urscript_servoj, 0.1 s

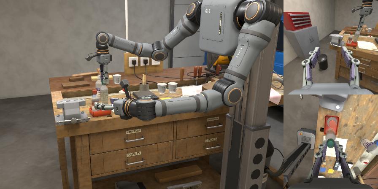R joints 27 36 81 33 -109 162, 519 -443 200, 0 -1 -100, 21 -98 1, 23. L joints 18 -1 73 80 -65 94, 610 4 216, 42 -90 -14, -91 -42 0, 68. Torso joints 929. Camera 823 1019 571, -32 -90 -30, -94 34 0
servoj([0.4673, 0.6275, 1.4051, 0.5812, -1.8967, 2.8231]) # right
rq_move(199) # right
servoj([0.3074, -0.0152, 1.2713, 1.4033, -1.1332, 1.6447]) # left
rq_move(91) # left
set_torso([0.929])

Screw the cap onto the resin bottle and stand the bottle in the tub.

servoj([0.4614, 0.6051, 1.3697, 0.5528, -1.8572, 2.8067]) # right
rq_move(222) # right
